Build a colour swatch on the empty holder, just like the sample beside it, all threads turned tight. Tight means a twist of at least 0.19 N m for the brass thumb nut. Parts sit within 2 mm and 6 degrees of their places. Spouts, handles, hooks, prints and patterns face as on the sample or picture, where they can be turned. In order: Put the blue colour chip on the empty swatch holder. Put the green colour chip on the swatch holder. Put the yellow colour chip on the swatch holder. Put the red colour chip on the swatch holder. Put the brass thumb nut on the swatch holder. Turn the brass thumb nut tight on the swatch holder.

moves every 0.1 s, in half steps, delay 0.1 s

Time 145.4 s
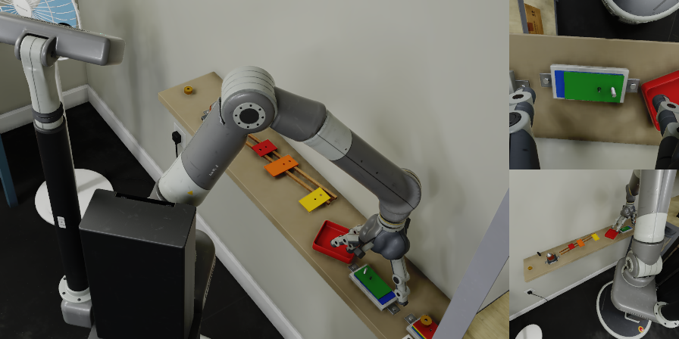C546 R602834494502600497440504580152t500410677i530619661m500590678r470619661e517712499

R500498500i500504497r500504497
R500486500t500499500
R500474500t500505500m500496500
R498470501t500512500m500488500
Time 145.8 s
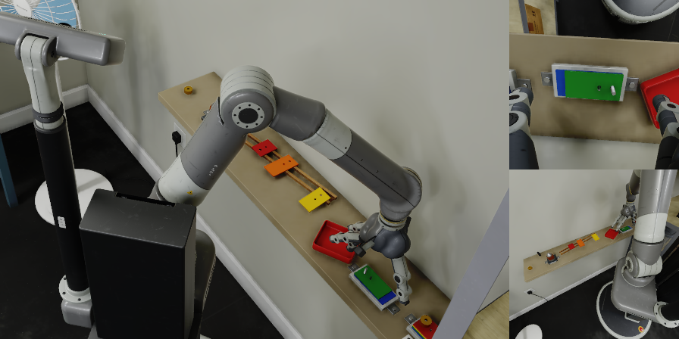C546 R602832494502600497440504580152t500407676i530625657m500590678r470625657e516712499

R495476507t500512500
R491482521t500510499m500490499
R483488536t500508499m500490499
R473492555501500502500t500507500m500489500
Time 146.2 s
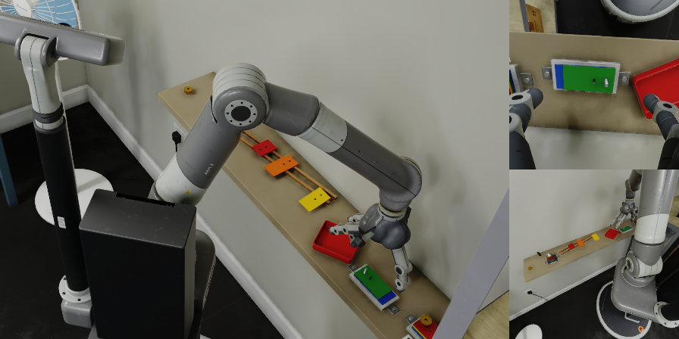C546 R601827497502600497441504580131t500422676i530625657m500575678r470625657e513710499

R465494572t500506500m500488500
R458494583501500502500t500507500m500488500
R455496589503500503500t500507500m500488500
R453498590t500508500m500488500
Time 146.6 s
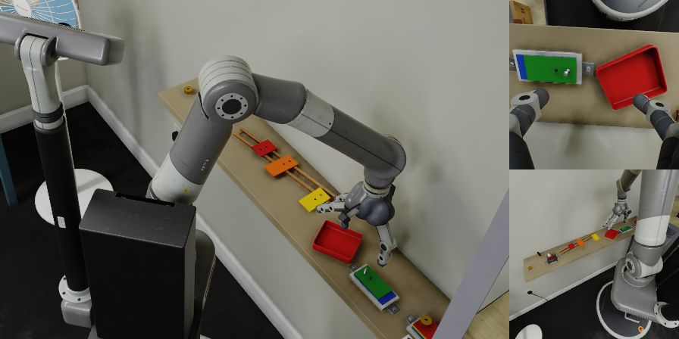C546 R592826514502600498441502580108t500429676i530625657m500560678r470625657e507708501

R455500592t500508500m500488500
R455500592503498503500t500509500m500488500
R453504590t500509500m500488500
R456506590t500510500m500489500
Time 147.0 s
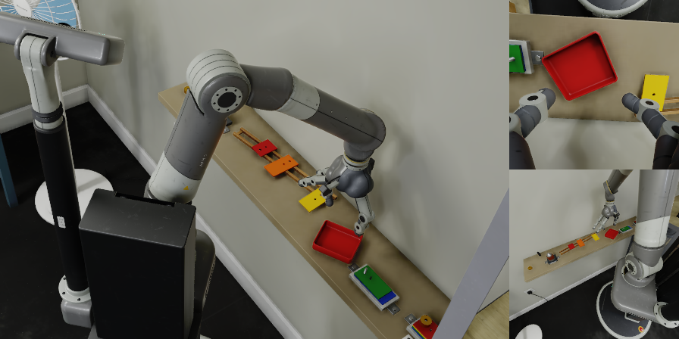C546 R582826534500600499440501580085t500438676i530625657m500546678r470625657e502707504

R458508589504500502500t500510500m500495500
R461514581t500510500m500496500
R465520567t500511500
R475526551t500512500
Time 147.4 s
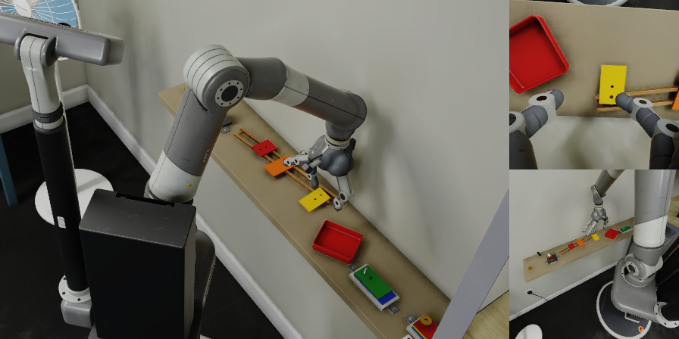C546 R573829553499600501440499580066t500449676i530625657m500538678r470625657e501708508

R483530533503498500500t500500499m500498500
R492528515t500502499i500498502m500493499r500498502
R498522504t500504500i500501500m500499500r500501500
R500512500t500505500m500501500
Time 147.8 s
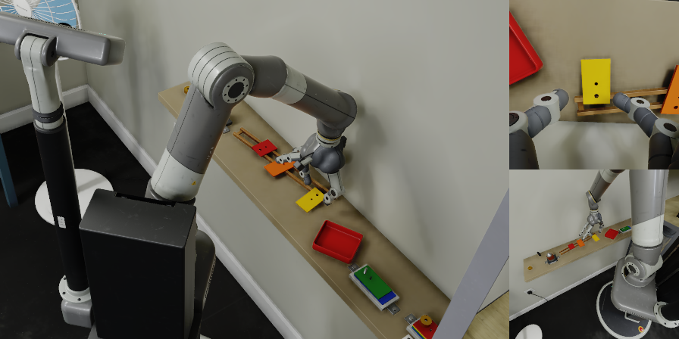C546 R570835559499600501439498580056t500455676i530624658m500534678r470624658e503709512

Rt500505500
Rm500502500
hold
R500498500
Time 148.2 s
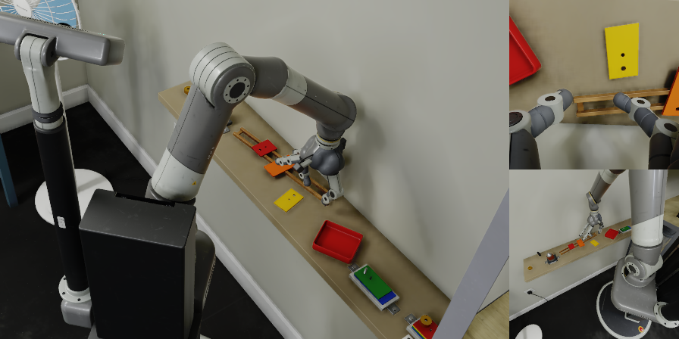C546 R570836559499600502439498580053t500460676i530624657m500536678r470624657e504709513

R497490500t500501500
R493482498
R482482497500496500500
R469486498500492500500
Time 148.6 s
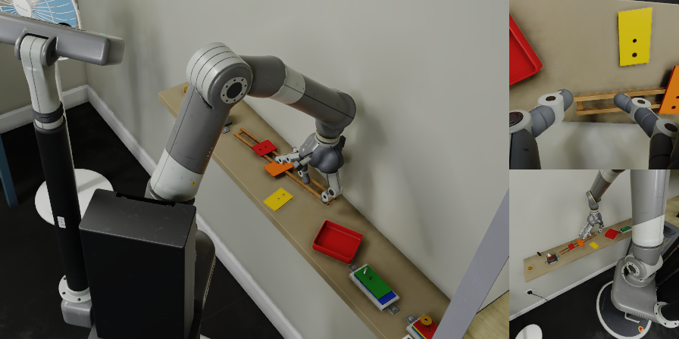C546 R569833559499600502439498579053t500461676i530624657m500536678r470624657e503709512

R454490495497486500500
R443496491497482500500
R444504493499482498500
R454508495499484498500
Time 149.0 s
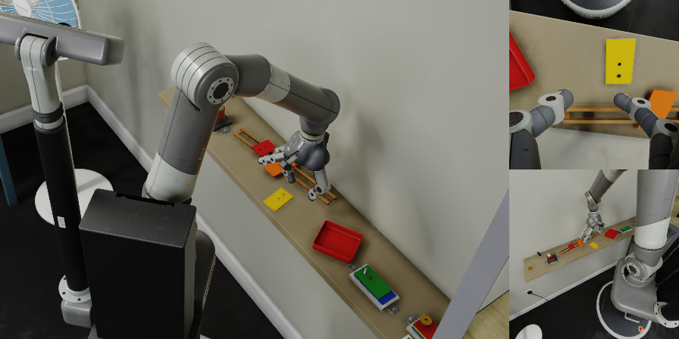C546 R558832558500600501430499572053t500461676i530624657m500536678r470624657e496706507

R468514496498488501500
R479520497498494501500
R489522499
R497520500
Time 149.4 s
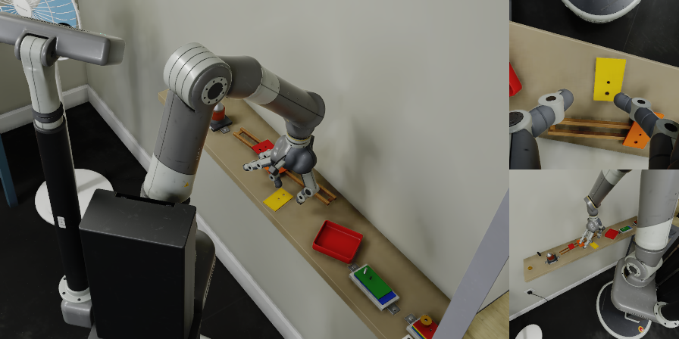C546 R551835557500600500425500567053t500461676i530624657m500536678r470624657e493705506

R500512500
hold
hold
R494498502
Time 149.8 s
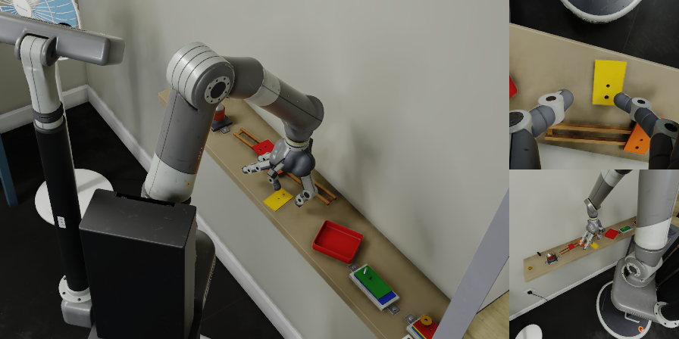C546 R551838557500600500425500567053t500461676i530624657m500536678r470624657e494706507

R488500505
R480500507500502500500
R478500508
R481500506
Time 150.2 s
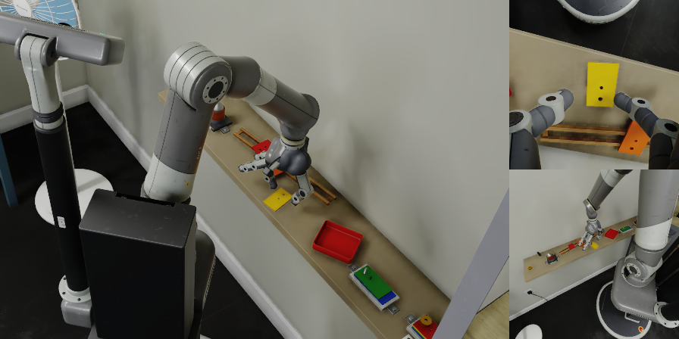C546 R549837558500600500426500567053t500461676i530624657m500536678r470624657e493705506

R487500503
R494500502
hold
hold
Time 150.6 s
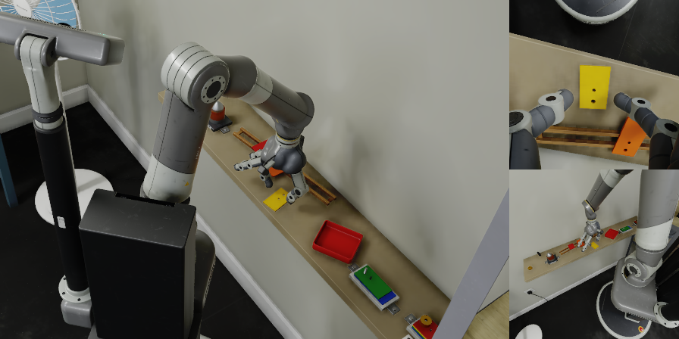C546 R546838559500600500426500567053t500461676i530624657m500536678r470624657e492705506

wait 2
Rt500493503m500508502
Rt500475506m500525505
Rt500459503m500537503
Rt500456497m500543497
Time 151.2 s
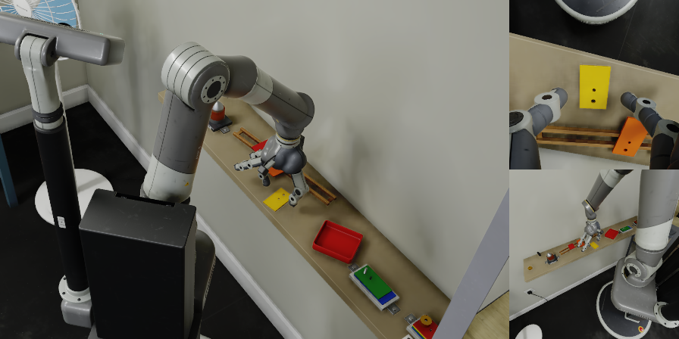C546 R546838559500600500426500567084t500446680i530624657m500553682r470624657e492705506

Rt500468495
Rt500485496m500517496
Rt500493498
Rt500495498
